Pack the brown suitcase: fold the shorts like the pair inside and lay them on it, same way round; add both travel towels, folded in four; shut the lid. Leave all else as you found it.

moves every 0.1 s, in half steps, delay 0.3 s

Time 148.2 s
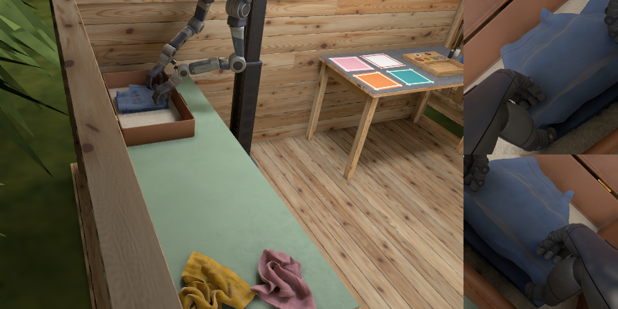C535 R406781814504599491420498440046t515516625i521577626m504577625r487578622l472580609e461706900 L423780772496599510597502522046t515483625i521423626m504422625r487423622l473420610e527715777

R506446503498500502500m500499500 L506446499498502502500
R504446502 L505448494
R504448502500500502500 L505448492500500502500
R504448502500500504500 L507446491500500504500
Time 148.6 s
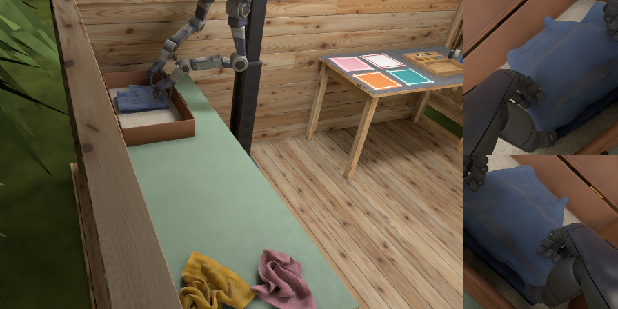C535 R408771815503599490420497440050t515514624i521579625m504580625r487579622l472581609e462705904 L425771772495599509598503522050t515486625i521421626m504420625r487421622l473418609e530714781

R502448504498500504500 L507446489498500504500
R502448504498500504500 L507448487498500504500
R502448504498500504500 L509450487498500504500
R503448506500500504500 L509450487500500504500
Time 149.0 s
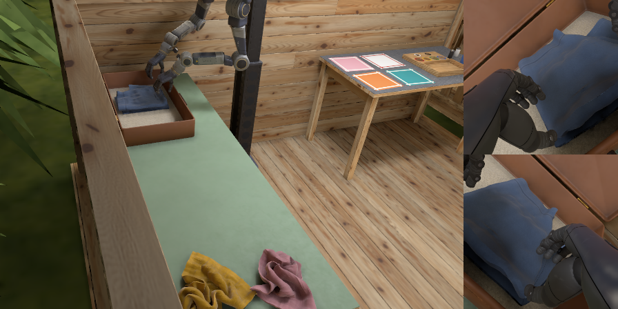C535 R408761815501599489420495440050t515514624i521579625m504580625r487579622l472581609e462703907 L426761770493599508597505522050t515486625i521421626m504420625r487421622l473418609e531714783

R505450511500500504500 L512450485500500504500
R505452513497500506500 L516452483497500506500
R508452517497500506500 L518452484497500506500
R510452519497500506500 L520452482497500506500
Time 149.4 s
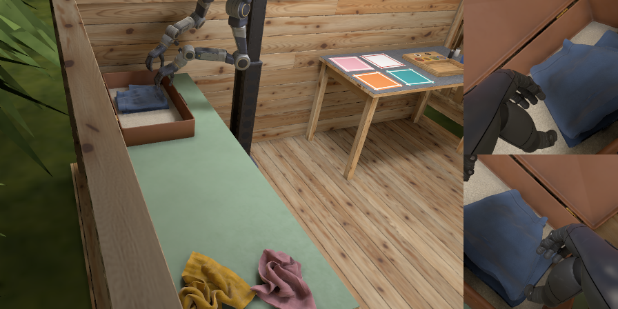C535 R408749817498599488420492441050t515514624i521579625m504580625r487579622l472581609e462701910 L427749767490599507597508522050t515486625i521421626m504420625r487421622l473418609e532713784

R512454521497500506500 L522454480497500506500
R512458521 L520458482498500504500
R508468519500498504500 L518468484498500504500
R505478513 L513478489
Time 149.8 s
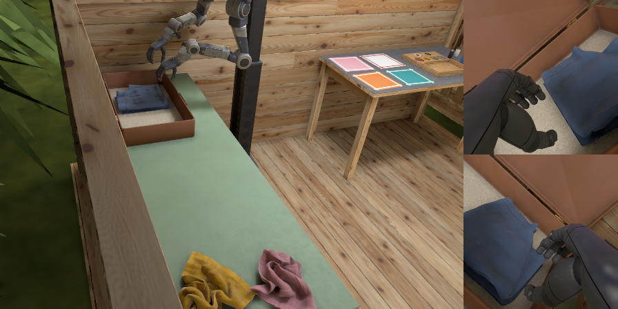C535 R409738821493599486420486441050t515514624i521579625m504580625r487579622l472581609e464698917 L431738762485599505597514521050t515486625i521421626m504420625r487421622l473418609e535713788

L507490495
hold
R502500500
hold
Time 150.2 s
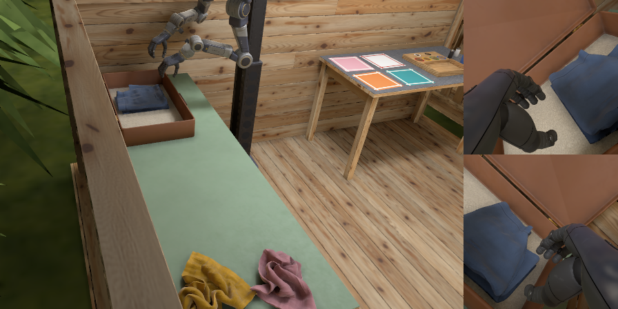C535 R410733824492599485421484440050t515514624i521579625m504580625r487579622l472581609e464695920 L433733760483599504596516521050t515486625i521421626m504420625r487421622l473418609e535712789

hold
B500502500
B500506500
B499510500
B499514500
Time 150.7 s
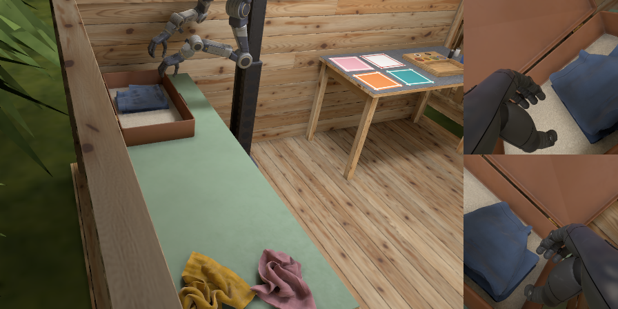C535 R410733824492599485421485440050t515514624i521579625m504580625r487579622l472581609e464695920 L433733760484599504597515521050t515486625i521421626m504420625r487421622l473418609e535712789

B499517500
B499521500
B499524500
B499528500
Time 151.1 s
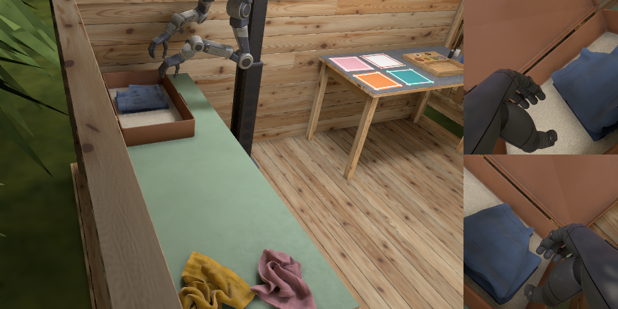C535 R412733821492599485421485440050t515514624i521579625m504580625r487579622l472581609e466695917 L435733757484599504597515521050t515486625i521421626m504420625r487421622l473418609e537712785

B499531500
B499534500
B498537500
B498541500
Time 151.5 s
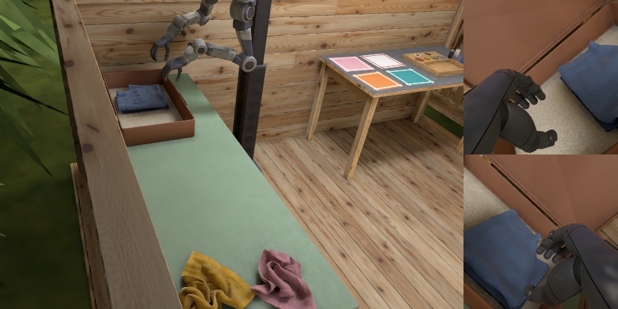C535 R416733811492599485421485440050t515514624i521579625m504580625r487579622l472581609e470695907 L439733747484599504597515521050t515486625i521421626m504420625r487421622l473418609e541712775

B498544501
B498546501
B498549500
B498552500
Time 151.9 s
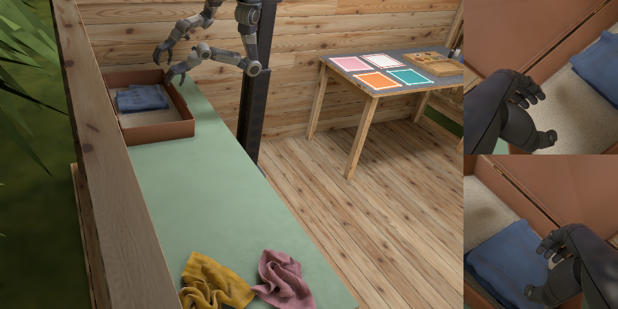C535 R424733794492599485421485440050t515514624i521579625m504580625r487579622l472581609e479695887 L447733730484599504597515521050t515486625i521421626m504420625r487421622l473418609e549712756

B497554500
B497557500
R504498498 B497559500
B497561500
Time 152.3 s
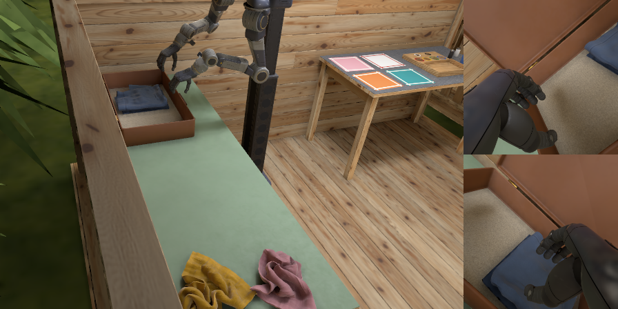C535 R432733776492599485421485440050t515514624i521579625m504580625r487579622l472581609e485695872 L455733712484599504596515521050t515486625i521421626m504420625r487421622l473418609e556712740

B497563500
B497565500
B497567500
B497568501
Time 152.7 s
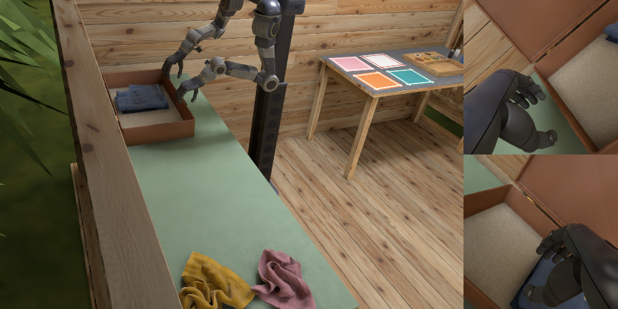C535 R442733752492599485421485440050t515514624i521579625m504580625r487579622l472581609e496695848 L465733688484599504596515521050t515486625i521421626m504420625r487421622l473418609e567712717

B497569501
B497570500
B497571500
B497572500
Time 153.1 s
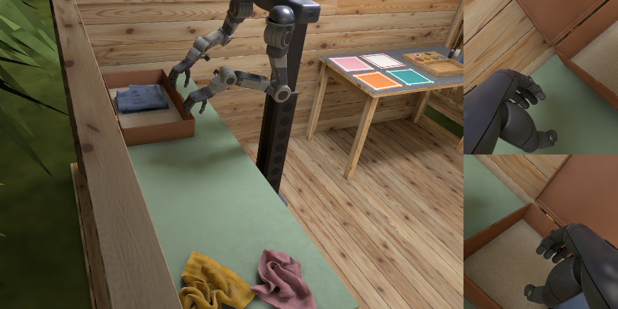C535 R454733725492599485421485440050t515514624i521579625m504580625r487579622l472581609e508695821 L477733661484599504596515521050t515486625i521421626m504420625r487421622l473418609e579712689

B497572500
B497573500
B496573500
B496573500
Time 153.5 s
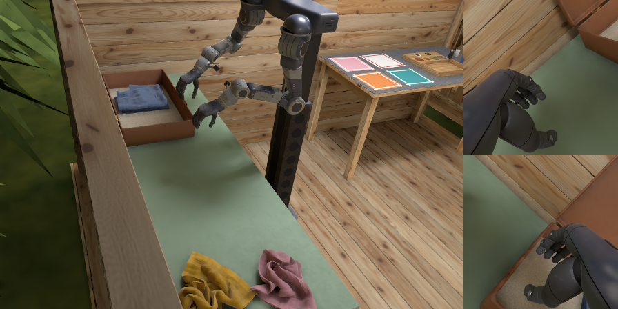C535 R469733692492599485421485440050t515514624i521579625m504580625r487579622l472581609e524695785 L492733628484599504596515522050t515486625i521421626m504420625r487421622l473418609e595712653

B497573501
B497572501
B497571500
B497571500
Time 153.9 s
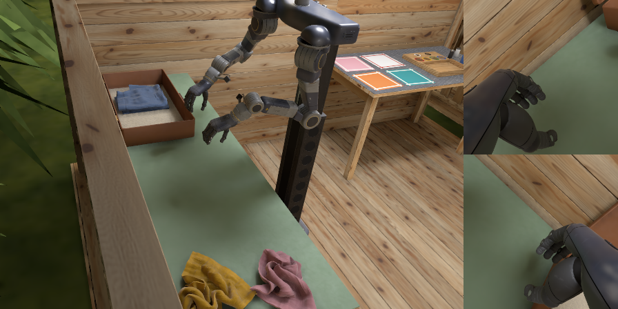C535 R480733666492599485421485440050t515514624i521579625m504580625r487579622l472581609e534695762 L504733602484599504596515522050t515486625i521421626m504420625r487421622l473418609e605712631

B497570500
B496569500
B496568500
B497566500
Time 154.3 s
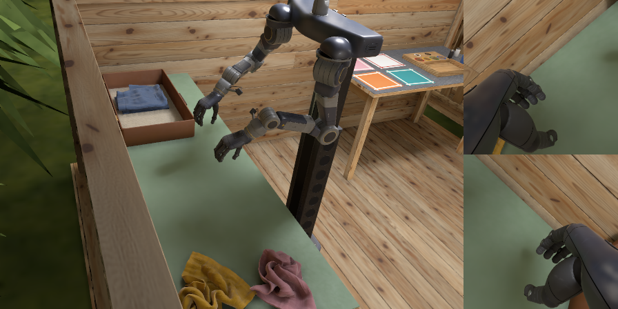C535 R495733633492599485421485440050t515514624i521579625m504580625r487579622l472581609e550695726 L518733569484599504596515522050t515486625i521421626m504420625r487421622l473418609e621712595

B497564500
B497563501
B497561501
B498558500
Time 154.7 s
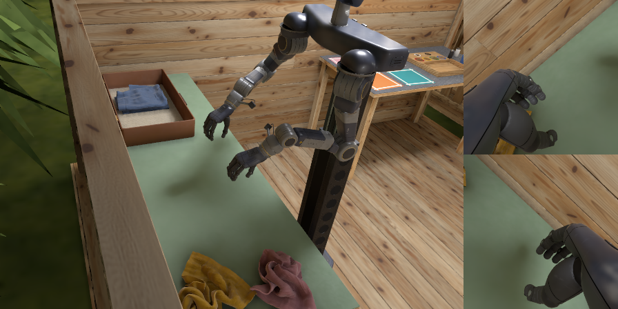C535 R506733609492599485421485440050t515514624i521579625m504580625r487579622l472581609e559695705 L529733545483599504596515522050t515486625i521421626m504420625r487421622l473418609e631712574

B498556500
B498554500
B497551500
B498548500
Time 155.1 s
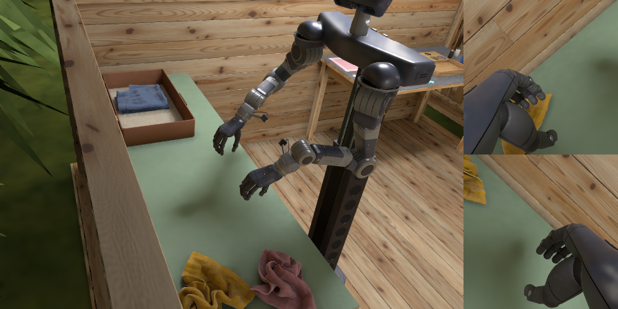C535 R517733584492599486422485440050t515514624i521579625m504580625r487579622l472581609e570695680 L540733520483599504596515522050t515486625i521421626m504420625r487421622l473418609e642712549

B498546500
B498543500
B498540500
B498536500
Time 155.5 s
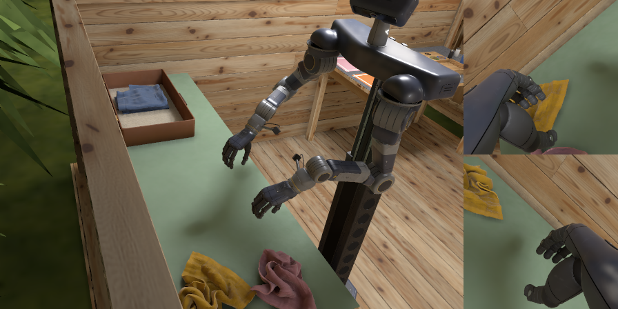C535 R527733563492599486422485440050t515514624i521579625m504580625r487579622l472581609e580695659 L550733499483599504596515522050t515486625i521421626m504420625r487421622l473418609e651712528

B498533500
B499530500
B499527500
B499523500
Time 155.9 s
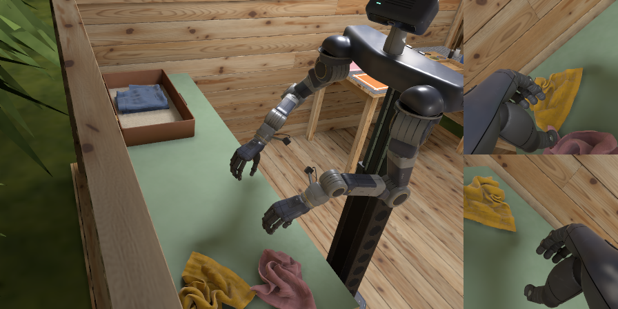C535 R535733544492599486422485440050t515514624i521579625m504580625r487579622l472581609e588695640 L558733481483599504596515522050t515486625i521421626m504420625r487421622l473418609e660712509

B499520501
B499516500
B499512500
B500509500
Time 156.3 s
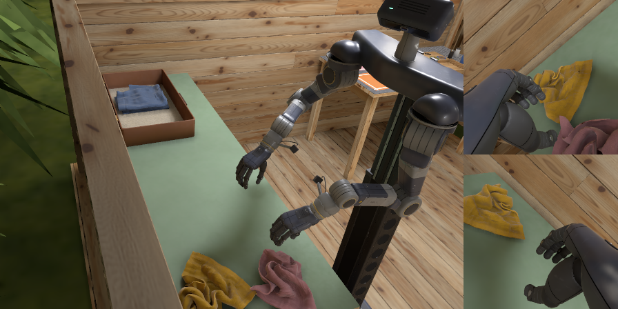C535 R539733534492599486422485440050t515514624i521579625m504580625r487579622l472581609e593695630 L563733470483599504596515522050t515486625i521421626m504420625r487421622l473418609e664712499

B500505500
hold
hold
hold
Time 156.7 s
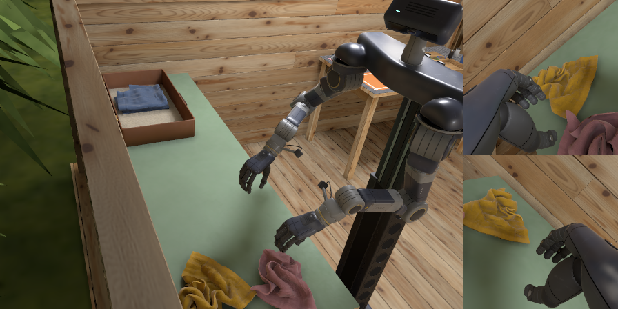C535 R541733530492599485422485440050t515514624i521579625m504580625r487579622l472581609e594695627 L565733466483599504596515522050t515486625i521421626m504420625r487421622l473418609e666712496

hold
hold
hold
hold
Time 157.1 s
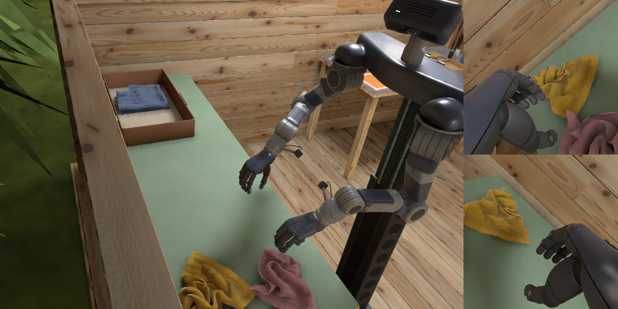C535 R541733530492599485422485440050t515514624i521579625m504580625r487579622l472581609e594695626 L565733466484599504596515522050t515486625i521421626m504420625r487421622l473418609e666712495

R502504500 L502498500
R502510500e500510500 Le497512494
R502514500e498518500 Le493522491
R502518500e498524500 Le491528489
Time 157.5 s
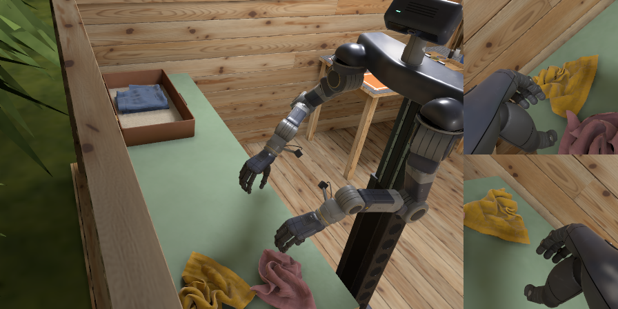C535 R541733530492599485422485440050t515514624i521579625m504580625r487579622l472581609e595695626 L565733466484599504596515522050t515486625i521421626m504420625r487421622l473418609e666712495

R502524500e500526500 L502496498e489530485
R502530500e500532500 Le488536481
R502534500e500536500 Le484540478
R502536500e498538500 Le482544474
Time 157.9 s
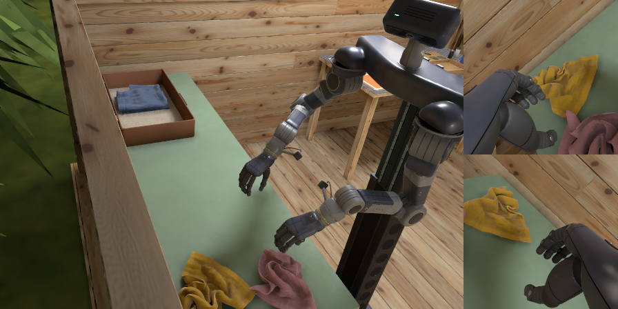C535 R541737530492599485422485440050t515514624i521579625m504580625r487579622l472581609e594700626 L565733466484599504596515522050t515486625i521421626m504420625r487421622l473418609e665718493

R504538500e498540500 Le479546472
R504540500e500542500 Le477546470
R502540500e500542498 Le475544467
R502538498e498540498 Le473542465
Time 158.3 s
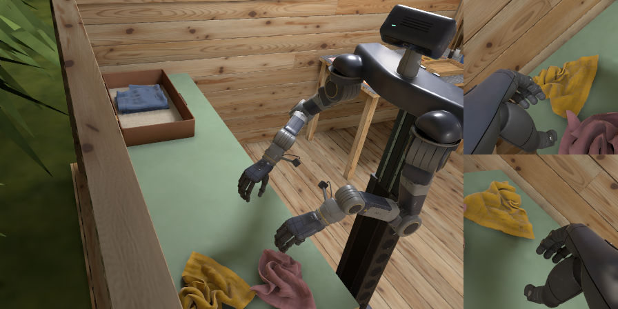C535 R541744530492599485422485440050t515514624i521579625m504580625r487579622l472581609e595706626 L565732466483599504596515522050t515486625i521421626m504420625r487421622l473418609e662725489

R502538498e498540500 Le473542465
R502536500e498540500 L502500502e469540463
R502532500e498536500 Le471536465
R502528500e498530500 Le475528469
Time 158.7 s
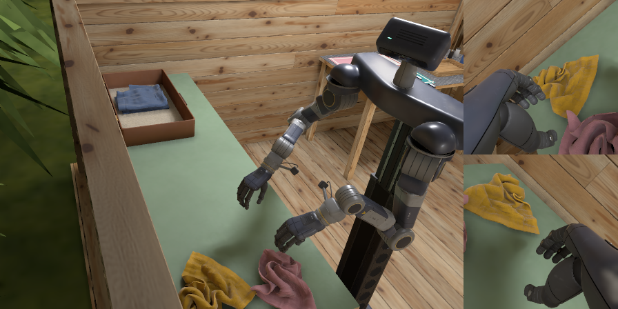C535 R541753530492599485422485440050t515514624i521579625m504580625r487579622l472581609e595715626 L565732466483599504596515522050t515486625i521421626m504420625r487421622l473418609e657735483

R502524500e500526500 L504500500e478522474
R502520500e500520500 Le482518480
R502512500e500514500
R502506500e500508500
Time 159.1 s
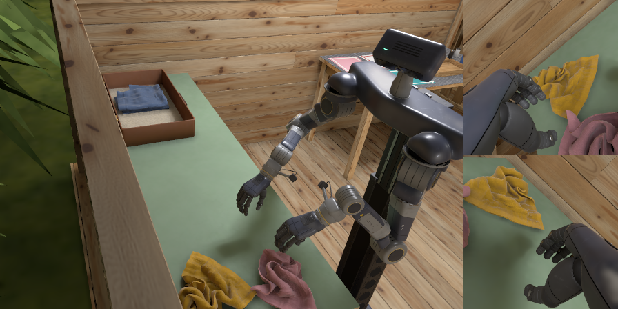C535 R541761530492599485422485440050t515514624i521579625m504580625r487579622l472581609e594723626 L565732466483599504596515522050t515486625i521421626m504420625r487421622l473418609e651742475

hold
hold
hold
R488500495502498500500t500503500i500497500m500498500r500497500l501498500
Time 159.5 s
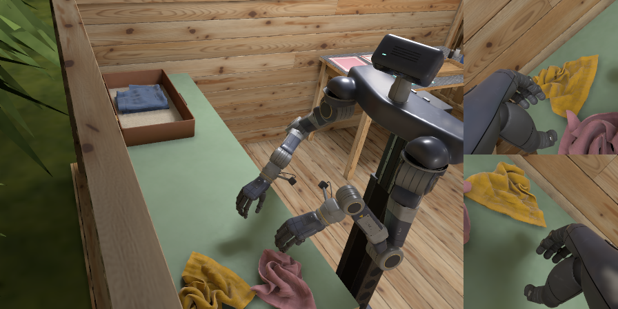C535 R541764530492599485422485440050t515514624i521579625m504580625r487579622l472581609e594726626 L565733466483599504596515522050t515486625i521421626m504420625r487421622l473418609e648745472

R471502487504494498500t500505500i500495500m500495500r500495500l501495500
R454502477506490497500t500505500i500495500r500495500
R441502470508486497500t500501500i500499500m500499500l500496500
R435500464510484497500t501509498i500495499m500498499r500498500
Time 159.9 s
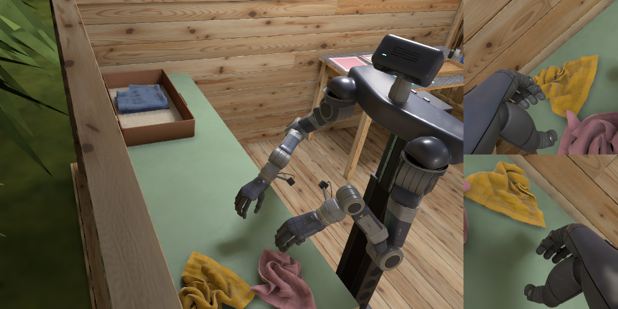C535 R539764529492599486422485439048t515516625i521578626m504578625r487578622l472580609e593726626 L565732466483599504596515522050t515486625i521421626m504420625r487421622l473418609e648745472

R435500464510486497500t500502500i500498500m500498500
R439502464510486497500t500507499i500495499e418460460
R441502464508486497500t499498501i500501501e424456456
R441502462506486499500i500501500
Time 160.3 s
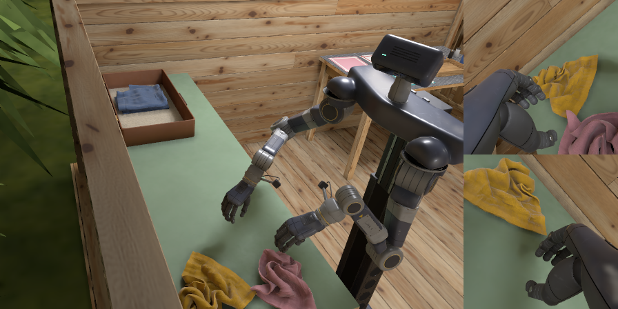C535 R524765521497600494430494429035t516523624i521572625m504574625r487574622l473575609e572721617 L565733466484599504596515522050t515486625i521421626m504420625r487421622l473418609e648745472

R444504460504486498500
R444508454502486500500i500501500
R447514449500486502500t500499500
R451520445500486502500
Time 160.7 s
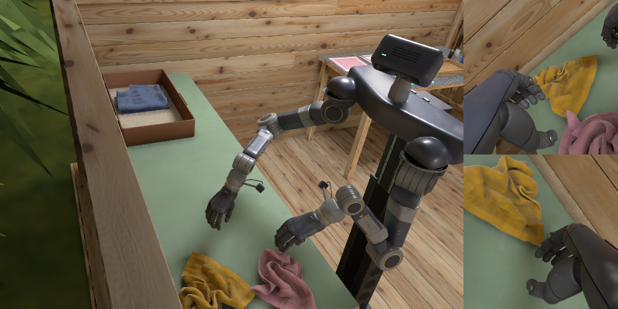C535 R512766514500600499437499422036t515522625i521572625m504573625r487573622l473575609e560714609 L565733466483599504596515522050t515486625i521421626m504420625r487421622l473418609e648745472

R453526445500484502500
R459530450500484502500
R466536457500486502500
R473544465500490500500
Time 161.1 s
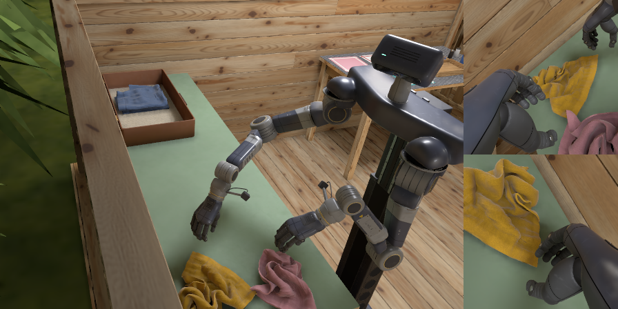C535 R500769502500600500446500416037t515521625i521573625m504573625r487573622l473575609e551709595 L565733466483599504596515522050t515486625i521421626m504420625r487421622l473418609e648745472

R480552476500494500500
R489548487500496502500
R497538494
R500520498
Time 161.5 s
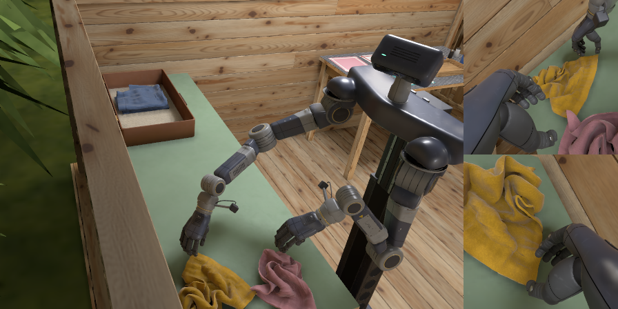C535 R493778493501600500455501411037t515521625i521573625m504573625r487573622l473575609e549709578 L565733466483599504596515522050t515486625i521421626m504420625r487421622l473418609e648745472

hold
R502498502
hold
hold
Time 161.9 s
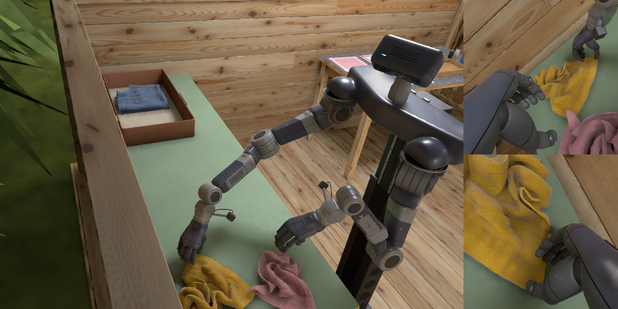C535 R491785491500600500456500410037t515521625i521573625m504573625r487573622l473575609e551711570 L565733466483599504596515522050t515486625i521421626m504420625r487421622l473418609e648745472

hold
hold
R502496502
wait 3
R504500500
R504502500
R502506500
R502508500498500500500
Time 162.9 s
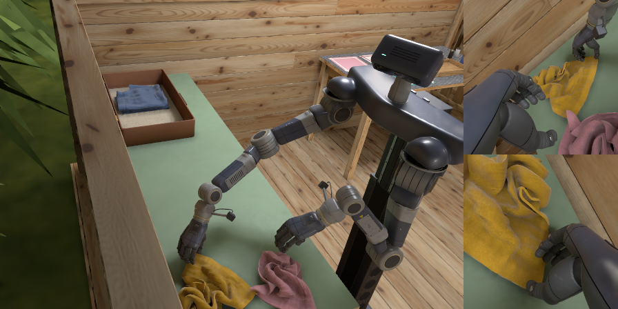C535 R491785491500600500456500410037t515521625i521573625m504573625r487573622l473575609e551711571 L565733466483599504596515522050t515486625i521421626m504420625r487421622l473418609e648745472

R504506500
R502504500
R502500500
hold
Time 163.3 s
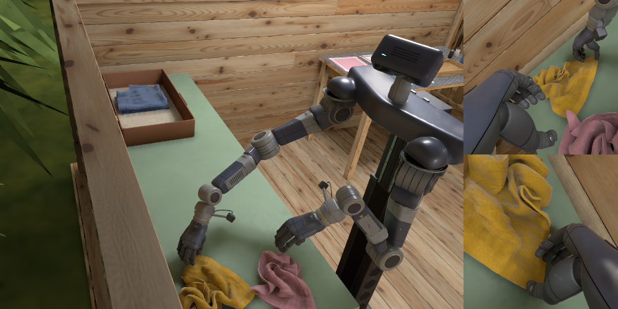C535 R491786491500600500456500410037t515521625i521573625m504573625r487573622l473575609e552712570 L565733466483599504596515522050t515486625i521421626m504420625r487421622l473418609e648745472

hold
hold
R502500500
R502504500
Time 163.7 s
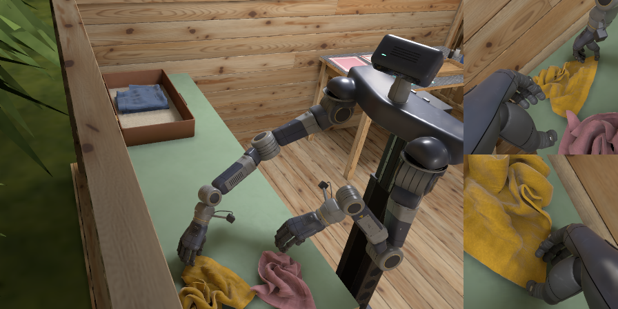C535 R491787491500600500456500410037t515521625i521573625m504573625r487573622l473575609e552712569 L565733466483599504596515522050t515486625i521421626m504420625r487421622l473418609e648745472

R504506500
R504508502
R504510502
R504510502t501501500 L500500500
hold
